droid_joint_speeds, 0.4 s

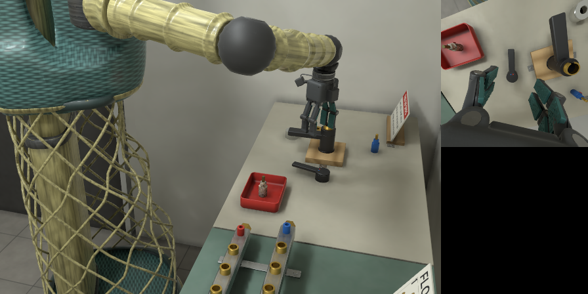R joints 91 55 73 110 85 74 -67, 688 -273 171, -1 0 -100, 85 53 0, 72. Torso joints 846. Base. Camera 203 -1614 842, 12 87 -47, 99 -14 0

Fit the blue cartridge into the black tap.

[-0.06, -0.41, 0.10, -0.53, 0.12, 0.03, 0.21, 0.36, 0.000, 0.000, 0.000, 0.000]
